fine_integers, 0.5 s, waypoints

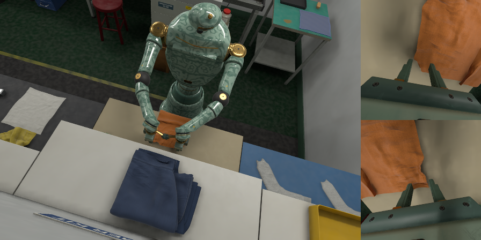R 635 -107 35, 0 0 -100, 100 1 0, 42. L 632 69 34, -1 0 -100, -100 0 1, 43. Base. Camera 1065 72 1198, -46 -3 -89, -26 96 10
63471,-10655,3455,22140,22252,1,4183,63236,6889,3383,22164,-22218,-86,4251,0,0,0

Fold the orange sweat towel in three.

63726,-10502,1433,22126,22244,25,4183,63587,6788,1339,22267,-22282,-88,4251,-3,-1,0
